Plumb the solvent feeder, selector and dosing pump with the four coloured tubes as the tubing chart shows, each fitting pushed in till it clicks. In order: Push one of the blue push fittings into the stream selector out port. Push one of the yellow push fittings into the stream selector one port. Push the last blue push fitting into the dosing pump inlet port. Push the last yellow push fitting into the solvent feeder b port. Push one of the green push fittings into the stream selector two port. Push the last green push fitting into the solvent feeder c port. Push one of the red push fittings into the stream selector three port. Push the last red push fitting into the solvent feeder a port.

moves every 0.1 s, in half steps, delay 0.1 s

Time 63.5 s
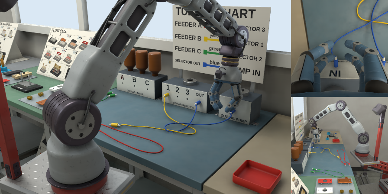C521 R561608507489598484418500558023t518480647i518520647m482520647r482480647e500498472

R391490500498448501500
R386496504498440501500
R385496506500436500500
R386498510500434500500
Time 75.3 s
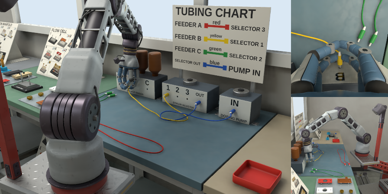C521 R475616592486598485426500567000t518496645i518505645m482511644r482489644e464515517

R508500509
R509500511
R510500512
R512500511
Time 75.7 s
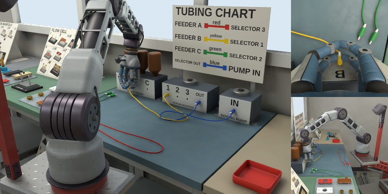C521 R476616593486598485426500567000t518496645i518505645m482511644r482489644e465517518

R512500514
hold
hold
R501500502r500533480
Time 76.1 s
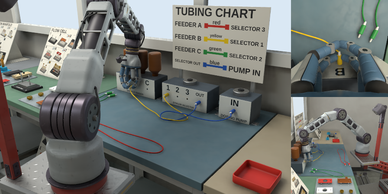C521 R477616594486598485426500567000t518496645i518505645m482510644r482488644e466518519

R496500495
hold
R497500497
hold
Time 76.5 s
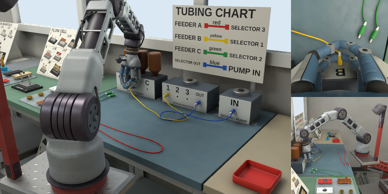C521 R476616594486598486426499567000t518496645i518505645m482511644r482489644e465517518

hold
Rt500520488i500470480m500471483r500529483
Rt500506495i500487492m500485493r500515493
Rt500491500i500507500m500503500r500498500
Rt500485502i500515502m500509502r500491502
Rm500510502r500491502
Rm500508502r500491502
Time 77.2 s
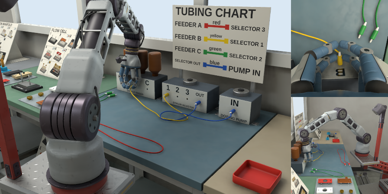C521 R476616594486598485426500567012t518485646i518513645m482516645r482484645e465516518

Rm500503501r500497501
hold
R497492497500502500500m500499500r500501500
R491476492499506498500
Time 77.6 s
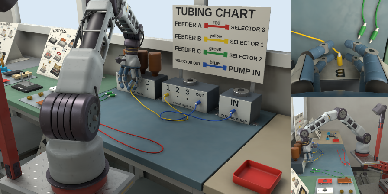C521 R476616593486598485426500567023t518480647i518520647m482521647r482479647e465516518

R474464485499514498500
R452458480500520500500
R429468484500524500500
R411484497500528500500
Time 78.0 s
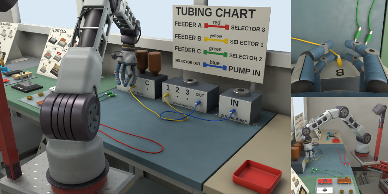C521 R469609590485598487433500575023t518480647i518520647m482520647r482479647e461509513

R411512509498528501500
R426536515501526502500
R448548515500522500500
R465540511500518500500
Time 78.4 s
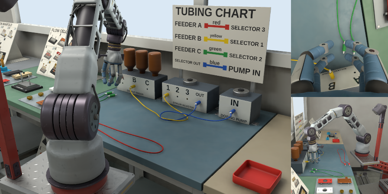C521 R453613592483598490449500586024t518480647i518520647m482520647r482479647e454510514

R481524508501512502500
R491510502
hold
R500500500
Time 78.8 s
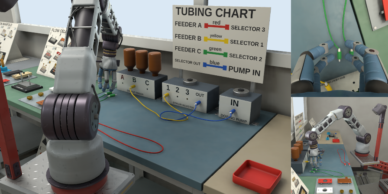C521 R449617593482598491455500589023t518480647i518520647m482520647r482479647e453511515

hold
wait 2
R502514499499500498500t500503500i500497500m500497500r500504500
R503528500t500504499i500495499m500495499r500506499
R503538500t500511496i500484494m500484494r500516494
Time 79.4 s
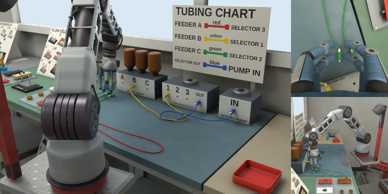C521 R450620593483598491455501589019t518482647i518518646m482518646r482482647e453512516

R502536499t500501500i500499500m500498500r500501500
R502532499t500504499i500495498m500495498r500506498
R500524500t500496502i500507503m500506503r500494503
R501512502m500505502r500495502
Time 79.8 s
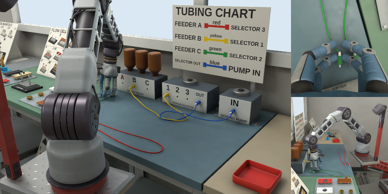C521 R450625593483598491455501589009t518487645i518512645m482513645r482487645e454515518

R500508500m500505502r500495502
Rt500501501i500500501
Rt500504500i500496500r500497501
Rt500505500i500495500m500503501
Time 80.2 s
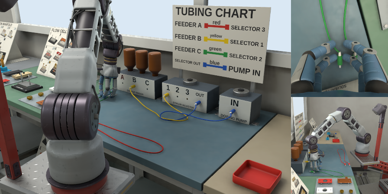C521 R450626593483598491455500589013t518486647i518515647m482514645r482486645e453515518

Rt500505500i500495500
Rt500505500i500495500
Rt500505500i500495500
Rt500505500i500495500
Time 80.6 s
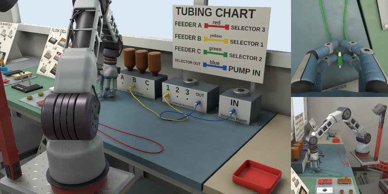C521 R450626593483598491455500589001t518492647i518509647m482514645r482486645e453515518

Rt500500499i500499499r500498501
Rt500509495i500486493m500488496r500512496
Rt500519489i500472483m500474488r500526488
Rt500525484i500465475m500466479r500534479
Rm500467480r500533480
Rr500532480
